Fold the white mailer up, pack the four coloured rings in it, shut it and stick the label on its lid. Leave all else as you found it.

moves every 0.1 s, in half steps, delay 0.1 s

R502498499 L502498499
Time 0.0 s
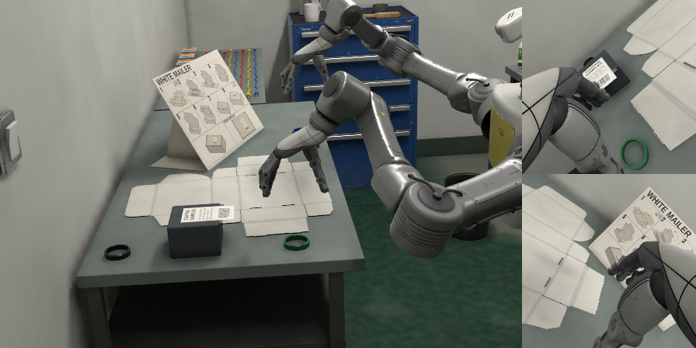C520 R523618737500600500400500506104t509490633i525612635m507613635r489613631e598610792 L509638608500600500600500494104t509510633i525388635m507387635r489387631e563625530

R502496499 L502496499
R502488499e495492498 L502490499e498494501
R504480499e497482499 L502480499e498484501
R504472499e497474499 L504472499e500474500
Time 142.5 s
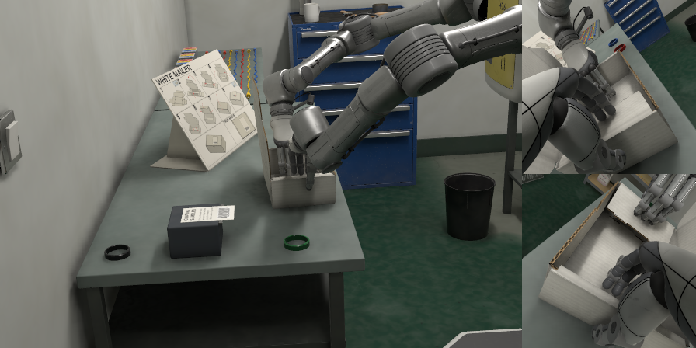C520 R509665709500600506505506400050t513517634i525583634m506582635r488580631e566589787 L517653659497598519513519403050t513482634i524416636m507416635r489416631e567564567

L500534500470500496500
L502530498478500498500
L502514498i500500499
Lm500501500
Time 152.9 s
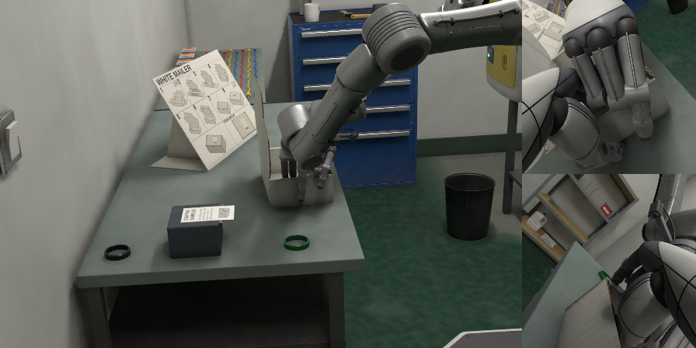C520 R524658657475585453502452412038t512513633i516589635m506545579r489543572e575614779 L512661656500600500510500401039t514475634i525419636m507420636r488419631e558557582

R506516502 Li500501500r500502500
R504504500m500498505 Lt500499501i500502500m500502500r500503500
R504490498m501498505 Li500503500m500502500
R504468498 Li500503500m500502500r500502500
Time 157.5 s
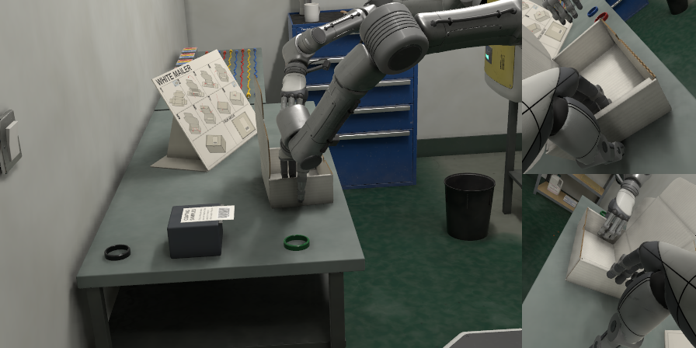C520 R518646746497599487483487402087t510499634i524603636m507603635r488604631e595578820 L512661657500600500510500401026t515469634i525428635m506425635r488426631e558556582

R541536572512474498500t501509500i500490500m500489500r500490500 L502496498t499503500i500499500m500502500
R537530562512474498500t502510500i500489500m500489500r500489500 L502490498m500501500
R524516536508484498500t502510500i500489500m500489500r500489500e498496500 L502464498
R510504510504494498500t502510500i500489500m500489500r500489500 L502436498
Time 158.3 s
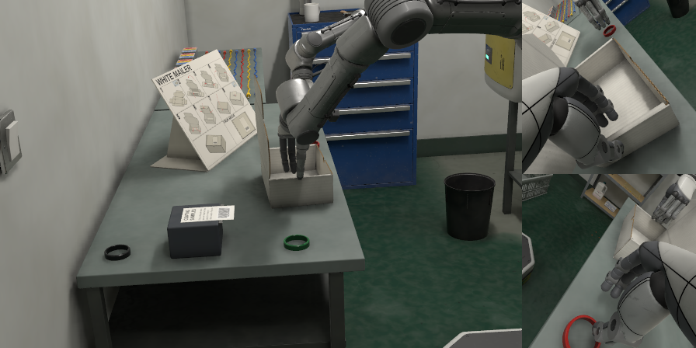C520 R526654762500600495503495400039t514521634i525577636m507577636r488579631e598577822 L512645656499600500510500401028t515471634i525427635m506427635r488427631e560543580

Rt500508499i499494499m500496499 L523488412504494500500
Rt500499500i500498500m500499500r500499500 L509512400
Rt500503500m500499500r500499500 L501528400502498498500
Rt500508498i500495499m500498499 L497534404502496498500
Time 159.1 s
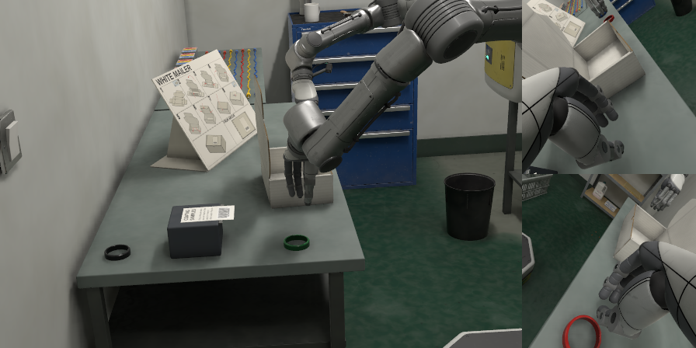C520 R526654761500600496502496400016t516536633i524567634m507570635r488573631e598578822 L513650616500600504516504401028t515471634i525427635m506427635r488427631e575550557

L472518456
L490504486
hold
hold
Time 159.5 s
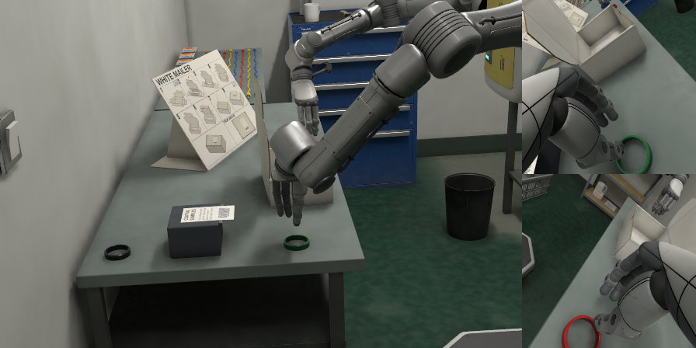C520 R526654761501600496502496400027t515529635i525572635m507573635r488573631e598578822 L507654607500600505517505401028t515471634i525427635m506427635r488427631e574553557

hold
hold
hold
R500498498 L502500502
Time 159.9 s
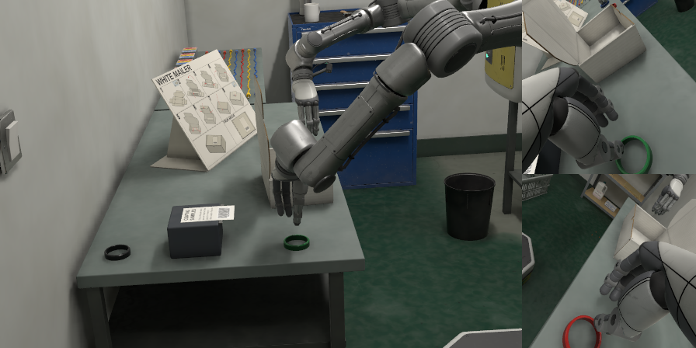C520 R526654761500600496502496400027t515529635i525572635m507573635r488573631e598578822 L507654607500600504517504401028t515471634i525427635m506427635r488427631e574553558

hold
hold
hold
R502516502t501505500i500497500m500497500r500497500
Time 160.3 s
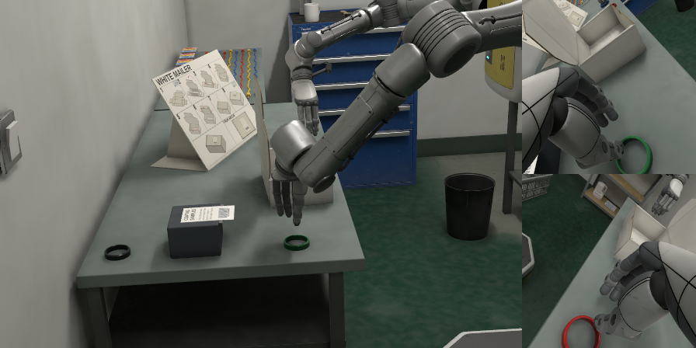C520 R526654761501600496502496400027t515529635i525572635m507573635r488573631e598578822 L507654608500600504517504401028t515471634i525427635m506427635r488427631e574553558

R502532504t501507500i500495500m500495500r500495500
R502538504m500495500r500495500
R502536504t501505500i500495500m500495500r500495500
R502536502t501505500i500495500m500495500r500495500
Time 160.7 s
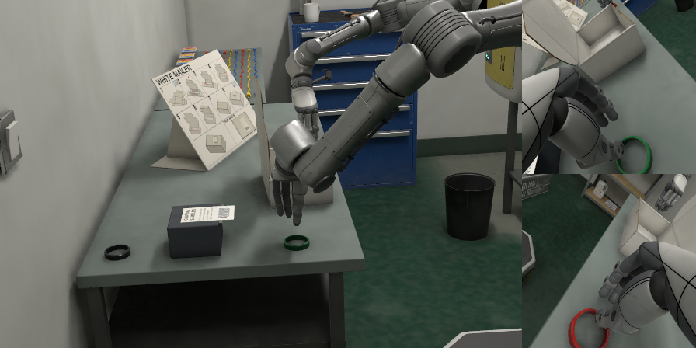C520 R526662762501600495502495400015t516536635i525567635m507567635r488568631e597582820 L507654608500600504517504401028t515471634i525427635m506427635r488427631e574553558

R502534500t501505500i500495500m500495500r500495500
R504520500t501505500i500495500m500495500r500495500
Rt501505500i500495500m500495500r500495500
Rt501505500i500495500m500495500r500495500
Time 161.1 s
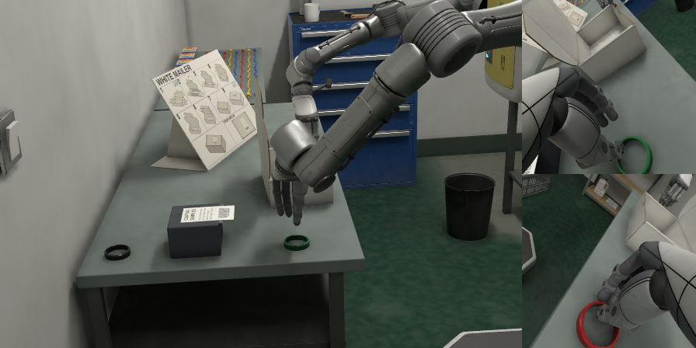C520 R526666762500600496502496400004t517541635i525561636m507561636r488561631e597585819 L507654608499600504517504401028t515471634i525427635m506427635r488427631e574553558

Rt501505500i500495500m500495500r500495500
Rt501504498i500498499m500499499r500494500
Rt501510496i499497498m500499498
Rt502515494i498494497m500498498
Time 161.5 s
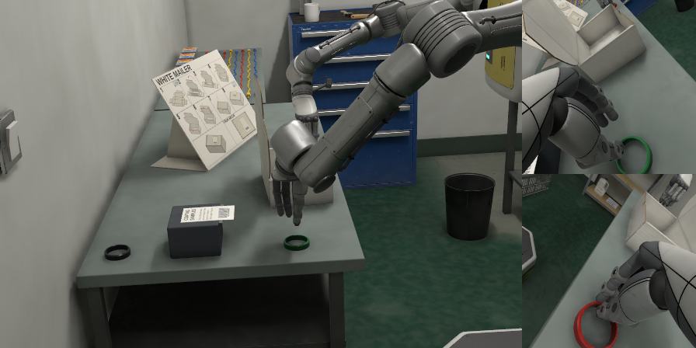C520 R526666763500600496502496400000t517542635i525558635m507559635r488555632e597585819 L507654608500600504517504401028t515471634i525427635m506427635r488427631e574554558

R504498498t502516494m500497498
R504464496t501514495i499493497
R500426492t501513496i499492497m499496499
R498420470500504500500t501512496e488460502
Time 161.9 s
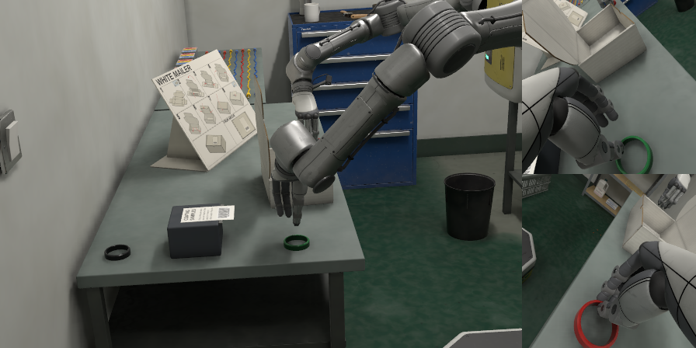C520 R525659762500600496503496400000t518545634i525558635m507559635r488554631e598581821 L507654608500600504517504401028t515471634i525427635m506427635r488427631e574553558

R495436440500506500500t501512496
R491452422500504500500t501512495
R487462414500504500500t500513495
R487468412500504500500t500512495
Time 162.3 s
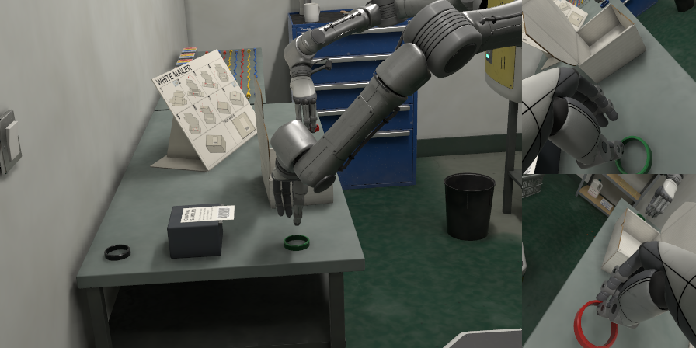C520 R523647746500600496499496400000t518545634i525558635m506558635r488554631e592577818 L507654608500600504517504401028t515471634i525427635m506427635r488427631e574553558

R489470412t500512496 L502498500
R489470412498502502500t500512496e452498464
R489470412498504502500t500512496e452496462
R489474412500504500500t500513495
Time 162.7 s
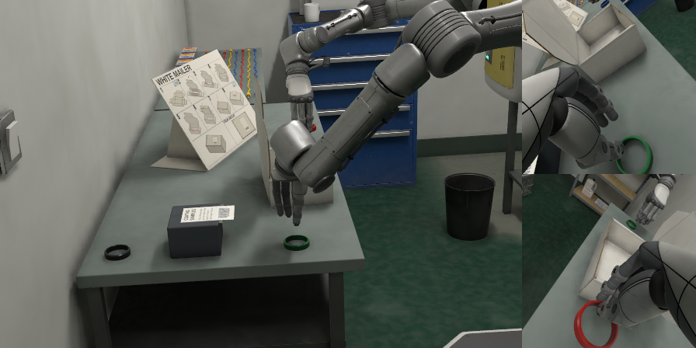C520 R520642729500600496497496400000t518544634i525558635m506558635r488554631e585577813 L507654608500600504517504401028t515471634i525427635m506427635r488427631e574553558

R487478412500504500500t500513495
R487484412t500512495
R487492412498504502500t500512496
R489510414498504502500t500512496
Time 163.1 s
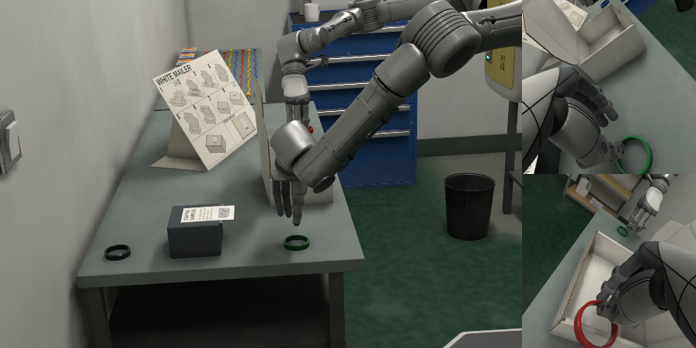C520 R516638707500600496494496400000t518545634i525558635m506558635r488554631e572579800 L507654608500600504517504401028t515471634i525427635m506427635r488427631e574553558

R493524422500504500500t499512496
R496518454t499512495
Rt499512495
Rt499512496
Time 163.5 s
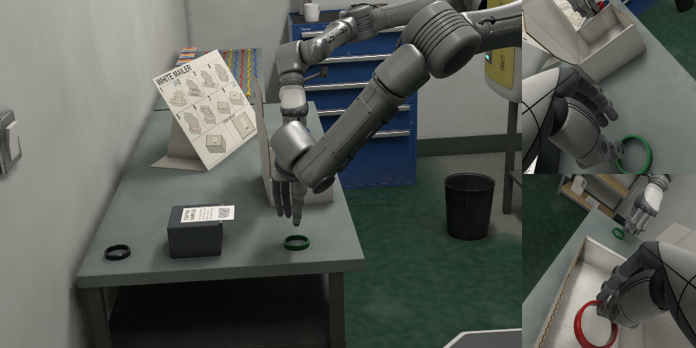C520 R515642695501600497492497400000t518544634i525558635m506558635r488554631e567583792 L507654607500600504517504401028t515471634i525427635m506427635r488427631e574553558

R502498504498500502500t499512496
R502498502t499512496
R502504500t499512496
R502536500t499512496e498516490
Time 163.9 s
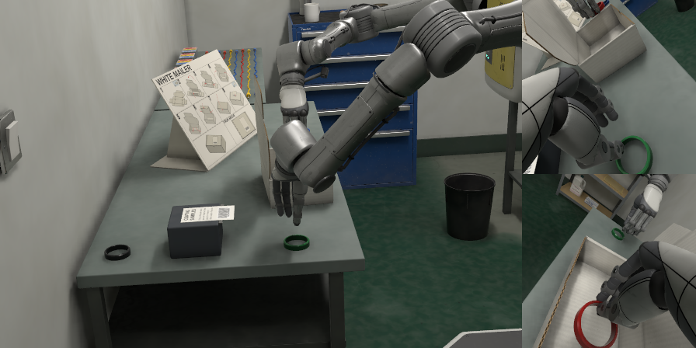C520 R515642696500600496492496400000t518544634i525558635m506558635r488554631e568583792 L507654608499600504517504401028t515471634i525427635m506427635r488427631e574553558

R500568498t499512496e498534482
R502578498t499512495e500542480
R504574500t499512495
R504560502t498512495
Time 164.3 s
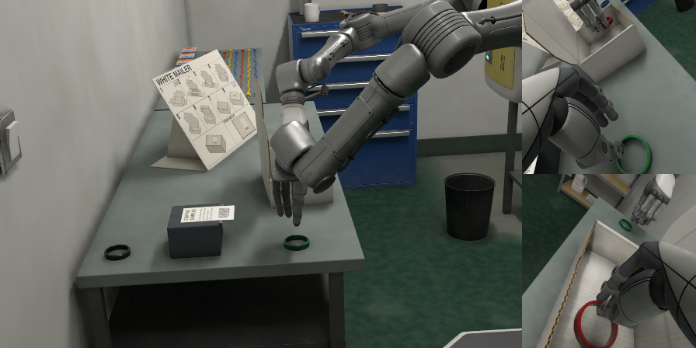C520 R515658695500600496492496400000t518544634i525558635m506558635r488554631e568591789 L507654607500600504517504401028t515471634i525427635m506427635r488427631e574553558

R504548502t498512496
R502526502t498512496
Rt498512496
Rt498512496
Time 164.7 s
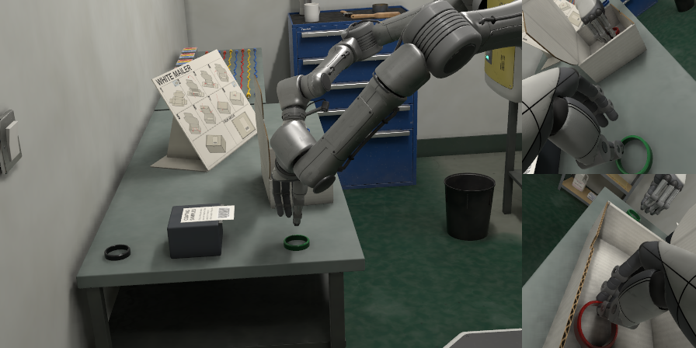C520 R515665695500600496492496400000t517544634i525558635m506558635r488554631e569595788 L507654607499600504517504401028t515471634i525427635m506427635r488427631e574553558

Rt498512496
Rt498512496
Rt498512496
Rt498512496
R502496502t498512495
Rt497512495
Rt497512496
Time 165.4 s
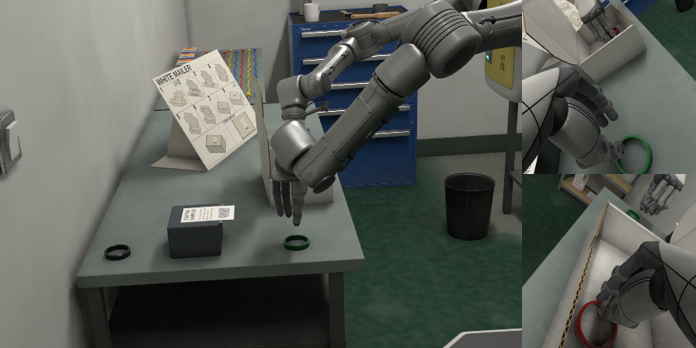C520 R515665695500600496492496400000t517544634i525558635m506558635r488554631e569595788 L507654607500600504517504401028t515471634i525427635m506427635r488427631e574553558

R504498502t497512496
Rt497512496
Rt498506498i499496499m500498499
Rt500500499i500499500m500499500
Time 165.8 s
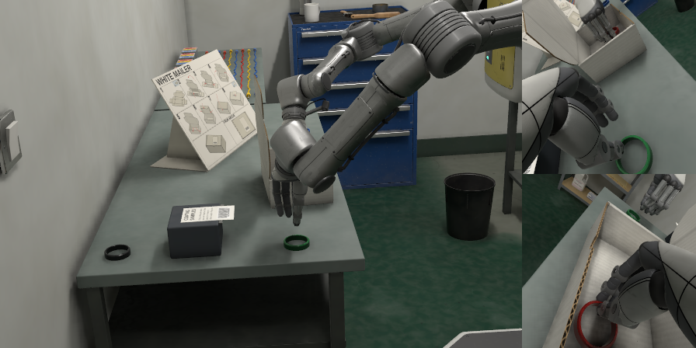C520 R515665696500600496492496400000t517544634i525558635m506558635r488554631e569595788 L507654607500600504517504401028t515471634i525427635m506427635r488427631e574553558

R502496500t500499500i500501500m500501500r500501500
R502494500
Rt500500499i500502500m500502500r500502500
R502496502t500499500m500502500r500502500
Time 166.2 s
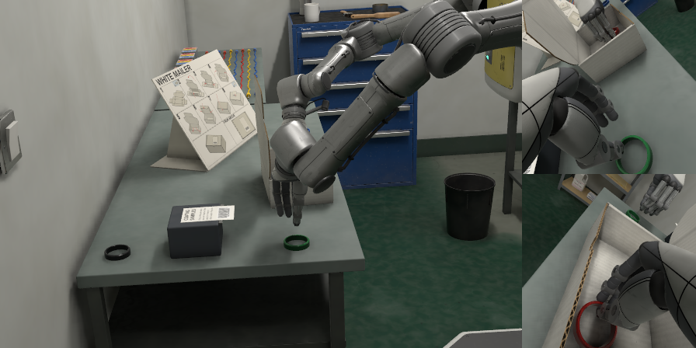C520 R515664695500600496492496400001t517542634i525560635m506559635r488555631e569594788 L507654607500600504517504401028t515471634i525427635m506427635r488427631e574553558

R502474502t499495500i500505500m500505500r500506500
R502436502t499492500i500508500m500508500r500512500
R502412502t498489500i500511500m500510500r500510499
R504406502t499491500m500509500r500511500
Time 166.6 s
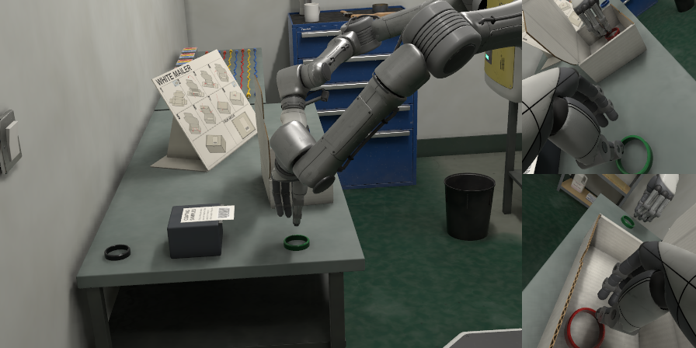C520 R515655696500600496492496400013t516536634i525566635m506566635r488564631e569591790 L507654607500600504517504401028t515471634i525427635m506427635r488427631e574553558

R508418518498504500500i500505500r500508500
R514442552492510500500e530464554
R513466580490514500500
R503484594490512500500
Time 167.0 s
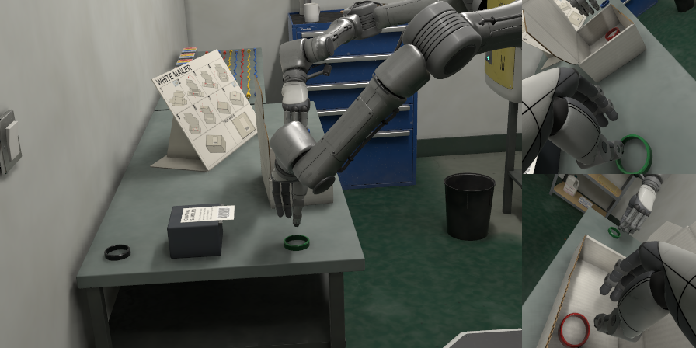C520 R516639705498600492485491401027t515529634i525572635m506573635r488573631e574580802 L507654607500600504517504401028t515471634i525427635m506427635r488427631e574553558

R493498598492510500500m501500500
R485506596494508500500
R485508594494508502500
R493508594494510502500
